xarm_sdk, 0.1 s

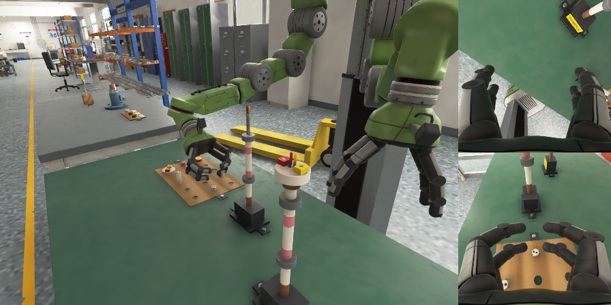R 574 178 61, -18 82 -54, 98 21 0, 24, tips 18 -20 131, 18 20 131, -18 20 130, -18 -20 130. L 376 509 156, 15 3 -99, 82 -56 10, 126, tips 18 74 147, 18 -74 147, -18 -74 147, -18 74 147. Base. Camera 718 784 404, -27 -87 -41, -95 31 -4
right.set_servo_cartesian([573.5, 178.2, 61.2, -179.7, -57.0, 102.1])
right.set_gripper_position(161)
right.move_thumb(18.4, -19.8, 130.6)
right.move_index(18.4, 20.1, 130.8)
right.move_middle(-18.4, 20.1, 130.5)
right.move_ring(-18.4, -20.0, 130.5)
left.set_servo_cartesian([376.4, 509.5, 155.9, 173.9, -6.0, 56.7])
left.set_gripper_position(850)
left.move_thumb(18.4, 74.0, 146.6)
left.move_index(18.4, -74.1, 146.5)
left.move_middle(-18.4, -74.1, 146.5)
left.move_ring(-18.4, 74.1, 146.5)
base.move(0.0, 0.0, 0.0)

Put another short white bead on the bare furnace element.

right.set_servo_cartesian([574.0, 178.0, 42.9, -179.8, -57.0, 102.2])
right.set_gripper_position(160)
right.move_thumb(18.4, -20.0, 130.9)
right.move_index(18.4, 20.4, 130.9)
right.move_middle(-18.4, 20.2, 130.8)
right.move_ring(-18.4, -20.1, 130.8)
left.set_servo_cartesian([376.2, 509.4, 156.1, 174.0, -6.1, 56.6])
